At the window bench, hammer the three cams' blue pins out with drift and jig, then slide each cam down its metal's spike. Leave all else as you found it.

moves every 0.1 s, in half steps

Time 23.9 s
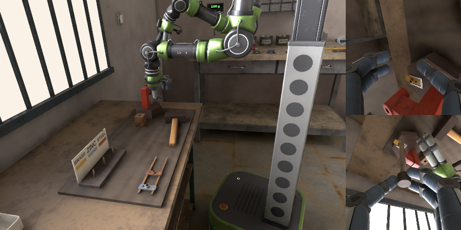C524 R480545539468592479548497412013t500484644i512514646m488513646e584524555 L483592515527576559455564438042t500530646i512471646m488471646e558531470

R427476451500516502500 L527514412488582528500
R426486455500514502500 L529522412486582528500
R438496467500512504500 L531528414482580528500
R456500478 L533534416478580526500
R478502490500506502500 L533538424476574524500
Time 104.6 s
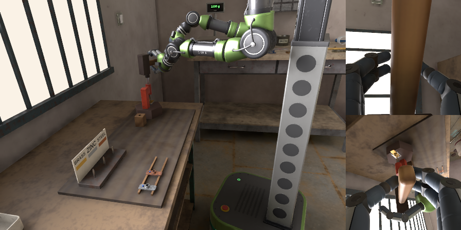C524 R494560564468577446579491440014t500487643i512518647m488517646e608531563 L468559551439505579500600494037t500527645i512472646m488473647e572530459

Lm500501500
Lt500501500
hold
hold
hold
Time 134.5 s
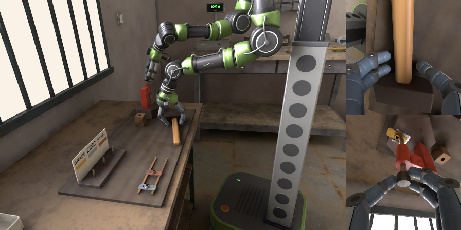C524 R464575530461591485536500407016t500482646i512515647m488514646e575520548 L495615483523597499403523507040t500529645i512472647m488472646e579530461

Rt500509497m500494498
hold
Rt500507498
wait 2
R502488500 L502486500500500498500
R502476500500500498500 L502474500500500494500t500496501i500505500m500503501
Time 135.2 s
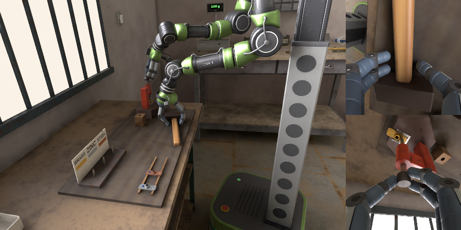C524 R464574530461591485536500407014t500483645i512515646m488514646e575520548 L495614483523597499403523507040t500529645i512472647m488472646e579530461

R500462500498498496500 L500458502500498488500m500504501
R500454500498498494500 L498450504500496484500t500495500m500504500
R500440500 L490450512504486480500t500496499i500503499m500503499
R502428500500500496500 L482456522506474478500t500499500i500501500m500502500
R502414500 L472458536512458476500m500501500
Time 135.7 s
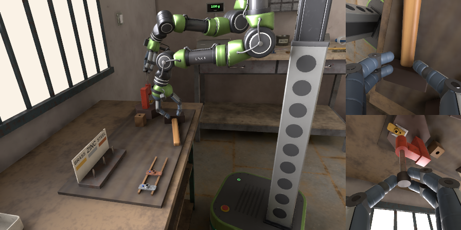C524 R464563530464592484537498407014t500483645i512515646m488514646e573519548 L493604485535594504406535498030t500524645i512477646m488477646e574530463

R504408500 L468460546514444472500
R504402500 L467458558516432472500
R510406506 L469460566514426470500
R536424524498494498500 L473462572512420472500
R568450545498488498500 L477466576510418474500
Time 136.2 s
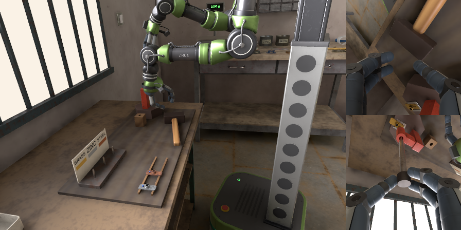C524 R466545532465592483538498408014t500483645i512515646m488514646e572518547 L486596499543583535427555459030t500525646i512477647m488477647e560531466

R595474563498482498500t500508497 L485472580508416478500
R607488569498478498500t500509497i500492498m500493498 L489478582506416480500
R613498571498478500500t500510496i500491497 L493484584504416482500
R611502569500478500500i500490497m500492497 L493488582502416482500
R605502563502478500500t500510496 L495492582500414482500
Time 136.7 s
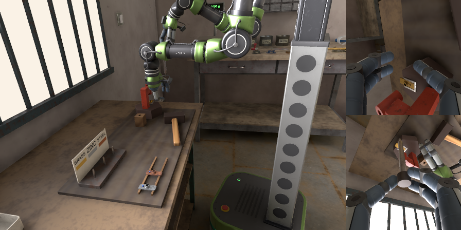C524 R488543546468592477552496415013t500484645i512515647m488513646e590527556 L483592517524576560471565429030t500525646i512477647m488477647e556531468

R595498557502480502500 L495496580498414482500
R576496543502484502500t500508498i500492497m500494498 L495502578496414484500
R554496529502490502500t500506498i500493497m500495498 L495506574492416484500
R530498514 L493508570488416482500
L487510564484416482500
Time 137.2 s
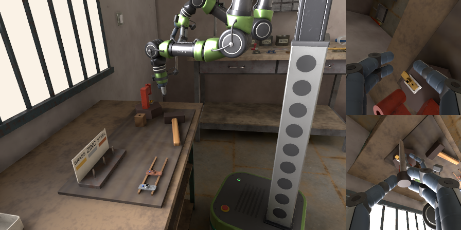C524 R501542554469592475559498420013t500484645i512514647m488513646e605530560 L481593533495579562526561425030t500525646i512477647m488477647e555531470

R504500502 L481512558480416482500
L477516552476418480500
L474516544470422480500
L468516536466424482500
L464516526462432484500
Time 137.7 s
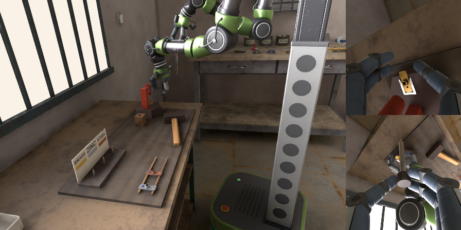C524 R501543554469592475559498420013t500484645i512514647m488513646e605530560 L474597543477591536573540444030t500525646i512477647m488477647e544528479

L462514516462438484500
L466512508466450486500
L470510504470460490500
L480506502478474492500
L488502500486482496500
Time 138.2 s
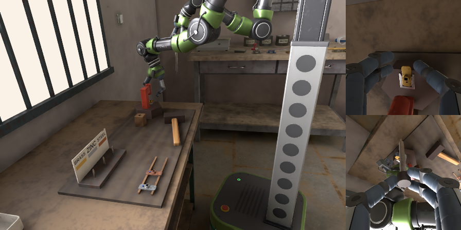C524 R501543554469592475559498420013t500484645i512514647m488513646e605530560 L468600544479597507590522464030t500525646i512477647m488477647e530521492

hold
hold
L500498498
L500498500500500500500
hold
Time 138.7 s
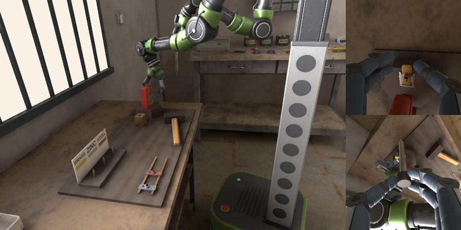C524 R501543554469592475559498420013t500484645i512514647m488513646e606530560 L467600543479598505592521466030t500525646i512477647m488477647e528520494

hold
hold
hold
Re492508500 Le498508502
Re490514500 Le500516500
L502500498
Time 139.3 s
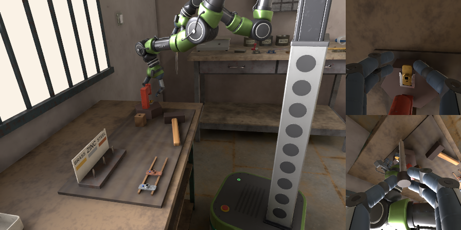C524 R501543554469592475559498420013t500484645i512514647m488513646e605531560 L467600544479598505592521466030t500525646i512477647m488477647e528521494

hold
hold
hold
L502500498498500498500
L502500496494500494500
L498504494490500488500
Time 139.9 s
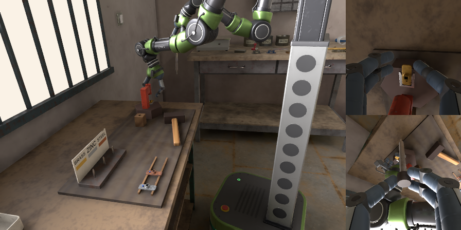C524 R501543554469592475559498420013t500484645i512514647m488513646e605532560 L467601543480598504592520466030t500525646i512477647m488477647e527522494

L496508492486500484500
L496512490484500478500
L496512488482500478500e429444549
L496510488484500480500e434442547
L498510490488500486500e444446539
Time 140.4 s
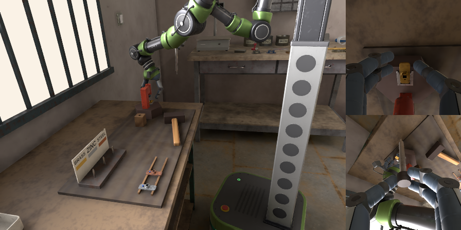C524 R501543554469592475559498420013t500484645i512514647m488513646e604533560 L466603541494600493593503464030t500525646i512477647m488477647e515512503

L502510492e460458528
L504510492e474472518
L504506494e486482510
Le490490506
hold
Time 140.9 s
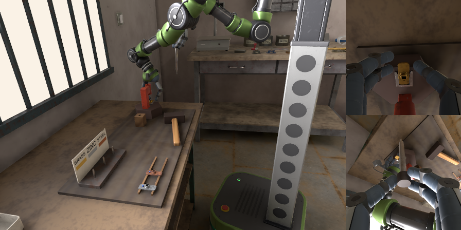C524 R501543554469592475559498420013t500484645i512514647m488513646e604532560 L466605540498599490593498464030t500525646i512477647m488477647e510507506

Lt500495500i500505500m500504500
Lt500494500m500505500
Lt500494500i500505500
Lt500494500i500505500m500505500
Lt500494500i500505500m500505500
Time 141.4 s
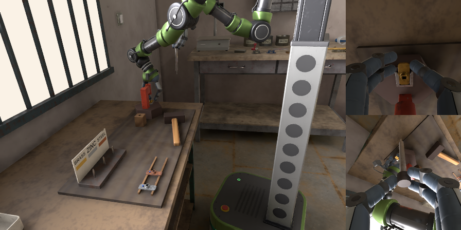C524 R501543554469592475559498420013t500484645i512514647m488513646e604532560 L466606540498599490593498464019t500518646i512482647m488482647e510507506

Lt500494500i500505500m500505500
Lt500494500i500506500m500505500
Lt500494500i500506500m500505500
Lt500499500i500506500m500505500
Li500506500m500505500
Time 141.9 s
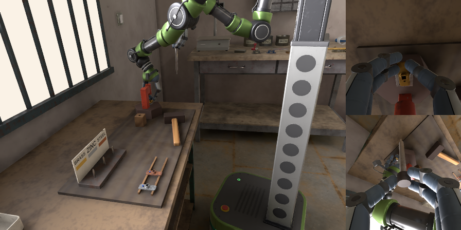C524 R501543554469592475559498420013t500484645i512514647m488513646e604532560 L466605540498599490593498464004t500510646i512490647m488488647e510507506

Li500506500m500506500
Lm500506500
Lt500498499i500501499m500502499
Lt500493497i500504498m500504498
Lt500488495i500506496m500507496
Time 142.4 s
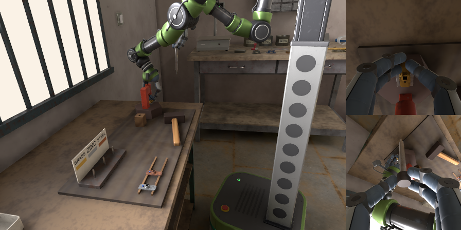C524 R501543554469592475559498420013t500484645i512514647m488513646e604532560 L466605540498599490593499464001t500512646i512496646m488491647e510507506

Lt500486494i500508496m500510495
hold
hold
L502494500i500503499
L504488506502500502500
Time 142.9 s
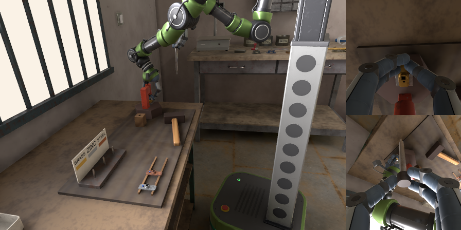C524 R501543554469592475559498420013t500484645i512514647m488513646e604532560 L466605540498599490593498464000t500510645i512501644m488489647e511507506

L506484514506500508500
L510484524514500514500
L516482532522500522500
L524480532528500528500
L542476506532506530500
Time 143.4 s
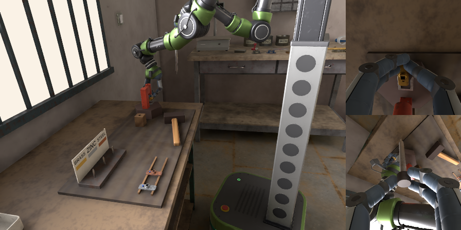C524 R501543554469592475559498420013t500484645i512514647m488513646e604532560 L468602545487599500593512465000t500509645i512501644m488488647e522518499

L560474471534510528500
L575470435534518528500
L581466411534522528500
L577460393532528530500
L565456381528532530500
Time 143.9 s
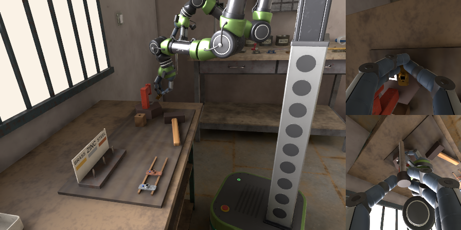C524 R501543554469592475559498420013t500484645i512514647m488513646e604532560 L481596534469591527583540461000t500509645i512501644m488488647e553533473

L545452372520536528500
L525452368512538526500
L505454368504538522500
L487456368498538520500
L471460370494538516500
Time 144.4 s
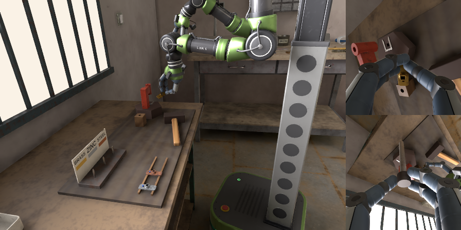C524 R501543554469592475559498420013t500484645i512514647m488513646e604532560 L486586507463581545561558445000t500509645i512501644m488488647e576532460

L459462370490538512500
L451468371488538506500
L445472371488538504500
L439478371488538502500
L437484371488538500500
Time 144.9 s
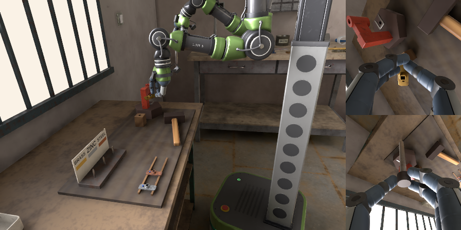C524 R501543554469592475559498420013t500484645i512514647m488513646e604532560 L476579480472582549539557428000t500509645i512501644m488488647e571533466

L435490371488538500500
L435494369488538500500
L437500369488538500500
L441506369488538502500
L447512369486536504500
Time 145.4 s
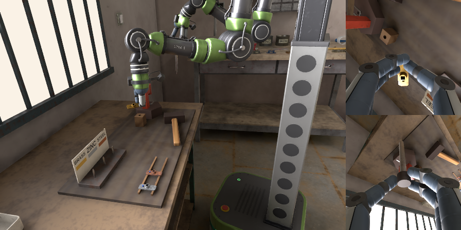C524 R501543554469592475559498420013t500484645i512514647m488513646e604532560 L463579453486586549517551416000t500509645i512501644m488488647e551533463

L451520369484536504500
L459526370482536506500
L465532370480536508500
L473540372476534510500
L481546372472532510500
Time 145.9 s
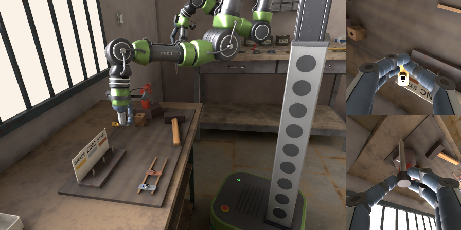C524 R501543554469592475559498420013t500484645i512514647m488513646e604532560 L455585425495591541491540409000t500509645i512501644m488488647e538530455

L489552376470530512500
L499556378466530512500
L507560384464526514500
L513560392464524512500
L515552412468518510500
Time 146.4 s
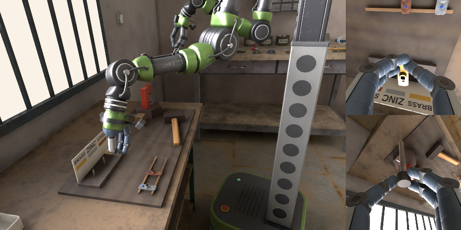C524 R501543554469592475559498420013t500484645i512514647m488513646e604532560 L455597399494598520470517406000t500509645i512501644m488488647e536528450

L513538438476514508500
L508522464484508506500
L504510484
hold
hold
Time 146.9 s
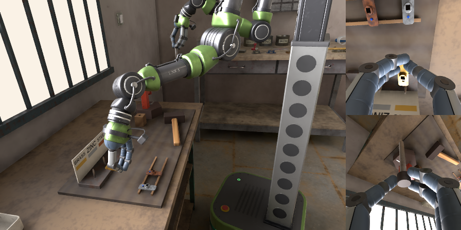C524 R501543554469592475559498420013t500484645i512514647m488513646e604532560 L456603390492599509463506407000t500509645i512501644m488488647e537529449

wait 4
L502498502
hold
hold
hold
L490498504498500498500
L476498508498498496500
L454496514498498494500
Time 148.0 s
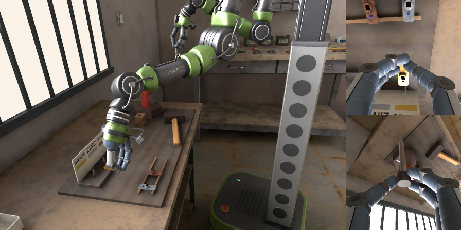C524 R501543554469592475559498420013t500484645i512514647m488513646e604532560 L454603391493599509464505407000t500509645i512501644m488488647e536528449

L438496517498498490500
L428496519498498488500
L428496519496496488500
L444500515
L464504510498498496500
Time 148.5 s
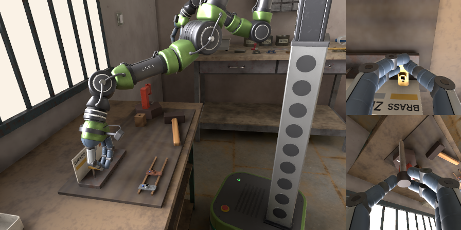C524 R501543554469592475559498420013t500484645i512514647m488513646e604532560 L440603394500600507466506406000t500509645i512501644m488488647e520521445

L486508506500500498500
L496510502
L502514502
L502516500
L502522500
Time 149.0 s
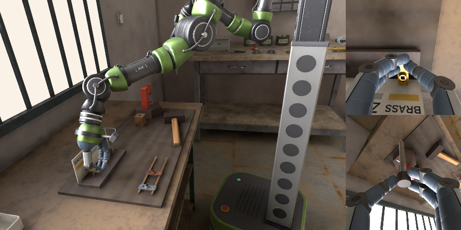C524 R501543554469592475559498420013t500484645i512514647m488513646e604532560 L438606395501600507466507406000t500509645i512501644m488488647e516518443

L502528500
L502532500
L502528500t500489495m500513495
L504518502t500495497i500497500m500507497
Lt500506499i500486502m500497498
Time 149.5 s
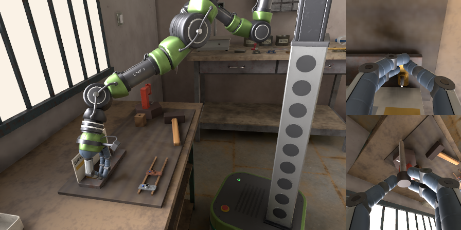C524 R501543554469592475559498420013t500484645i512514647m488513646e604532560 L438612395501600507466507406000t500509645i512500644m488488648e512516442

Lt500514501i500480502m500491499
Lt500515501i500481502m500489499
hold
L502498500t500504500m500496500
hold
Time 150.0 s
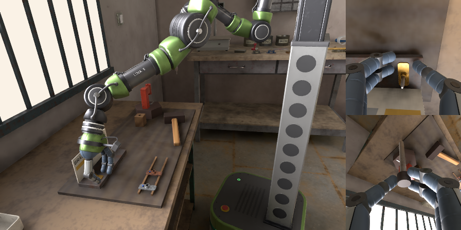C524 R501543554469592475559498420013t500484645i512514647m488513646e604532560 L438613395501600507466507406028t500523645i512479646m488478646e512516442

hold
hold
L512488498
L524476496
L544460490
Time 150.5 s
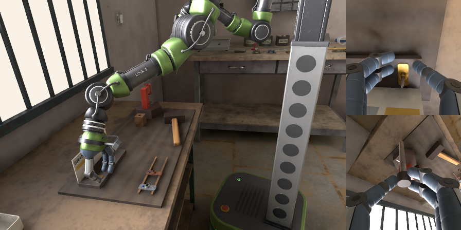C524 R501543554469592475559498420013t500484645i512514647m488513646e604532560 L440611394501600507466507406028t500523645i512478646m488478646e514517442

L562452487498500502500t500501500i500499500m500499500
L586460473494500512500
L608476461490502522500
L626490455488504524500i500499500
L634496459488504520500
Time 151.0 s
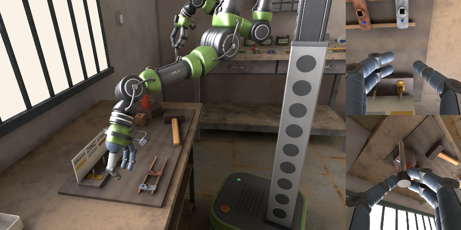C524 R501543554469592475559498420013t500484645i512514647m488513646e604532560 L459605388491600501465498406030t500524645i512477646m488477646e538529450

L632506467494502510500
L620514475500500502500
L592520481504500498500
L562520487504500496500
L534514492
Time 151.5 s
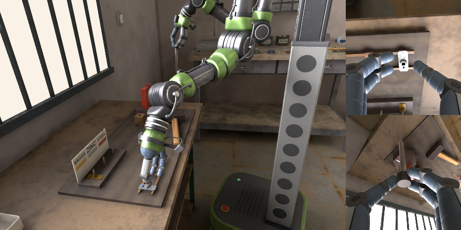C524 R501543554469592475559498420013t500484645i512514647m488513646e604532560 L480608383489599502464498407030t500524645i512477647m488477646e552532457

hold
hold
hold
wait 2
L502506500
L502514500502500498500
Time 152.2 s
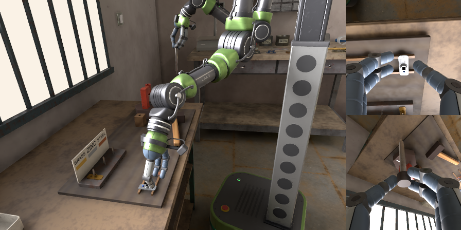C524 R501543554469592475559498420013t500484645i512514647m488513646e604532560 L481609383489599502464498407030t500524645i512477647m488477646e553533457

L502522500
L502524500
L504524500
L502518500
L502510500
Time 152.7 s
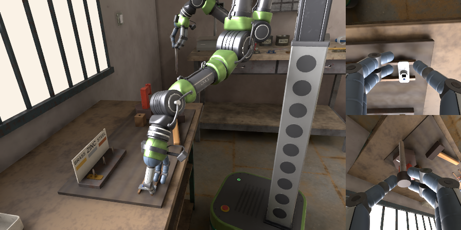C524 R501543554469592475559498420013t500484645i512514647m488513646e604532560 L481614383491600503464499407030t500524645i512477647m488477646e551532455

hold
hold
Lt500497500i500504500m500503500
Lt500496500i500505500m500504500
Lt500496500
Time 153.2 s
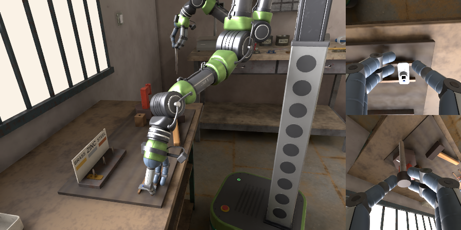C524 R501543554469592475559498420013t500484645i512514647m488513646e604532560 L481615383490600503464499407024t500521645i512480647m488480646e551532455

Lt500496500i500505500m500504500
Lt500496500i500505500m500504500
Lt500496500i500505500m500504500
Lt500496500i500505500m500504500
Lt500496500i500505500m500504500
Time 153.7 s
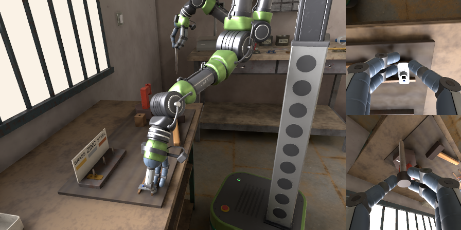C524 R501543554469592475559498420013t500484645i512514647m488513646e604532560 L481615383490600503464499407013t500516645i512487647m488485646e551532455

Lt500496500i500505500m500504500
Lt500496500i500505500m500504500
Lt500496500i500505500m500504500
Lt500496500i500505500m500504500
Lt500496500i500504500m500505500
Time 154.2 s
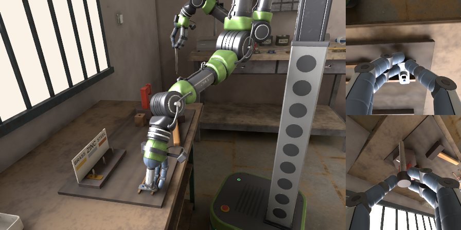C524 R501543554469592475559498420013t500484645i512514647m488513646e604532560 L481615383490600503464499407002t500510645i512494647m488488647e551532455

Lt500495500m500500499
Lm500500499
Lt500496498i500503498m500505498
Lt500493496i500506497m500510497
Lt500490494i500508496m500513496
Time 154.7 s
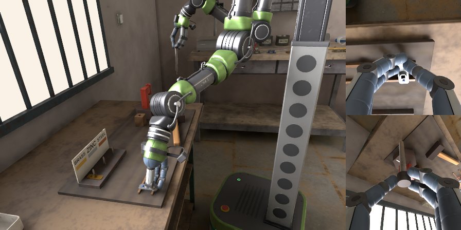C524 R501543554469592475559498420013t500484645i512514647m488513646e604532560 L481614382490599503464499407000t500508645i512498645m488487647e551532455

hold
hold
L504490502496500504500
L504478504494500506500
L500460508494498510500
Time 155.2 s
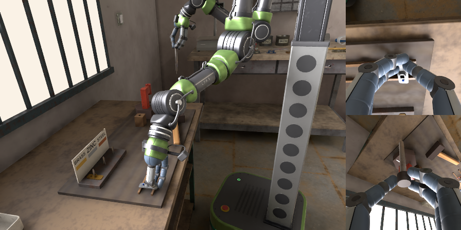C524 R501543554469592475559498420013t500484645i512514647m488513646e604532560 L481613383488599501464497407000t500507644i512500645m488487648e552532456

L494446516496496512500
L482434538508492514500
L467424558520490516500
L455418576530486516500
L447418587534484514500
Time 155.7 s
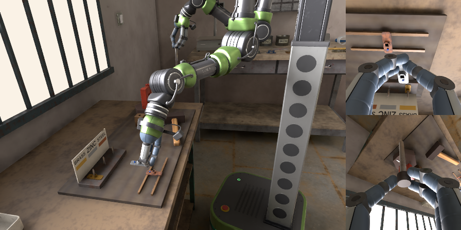C524 R501543554469592475559498420013t500484645i512514647m488513646e604532560 L474598393478597509471502404000t500507644i512500645m488487648e556533461

L443424595536482512500
L443428599536482510500
L441434603536480510500
L441438607536480508500
L439444609534480506500
